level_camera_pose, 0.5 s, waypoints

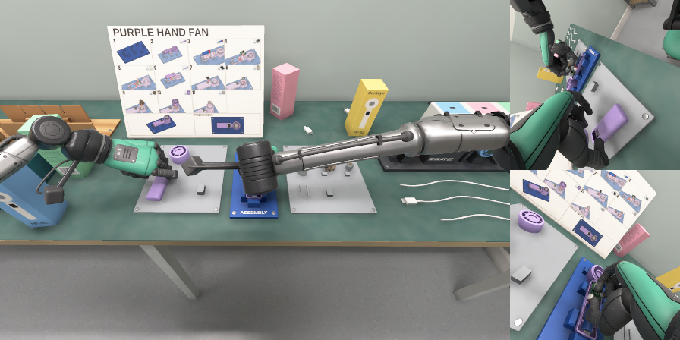R -9 411 343, 1 99 14, 2 -14 99, 2, tips 18 35 105, 18 60 107, 6 43 72, -10 40 63, -21 39 58. L -237 428 355, 7 92 39, -100 4 8, 28, tips 16 -17 107, 16 -77 107, 6 -43 74, -10 -40 66, -21 -39 59. Base. Head 0 39. Camera 451, 0 75 66, 100 0 0
R498603336501599514502486599002t500500500i500500500m500500500r500500500l500500500 L441607339507592539400504508028t500500500i500500500m500500500r500500500l500500500 B500500500 E500500

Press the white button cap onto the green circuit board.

R498604336501599515502485599000t500502501i500497501m500500502r500500502l500500502
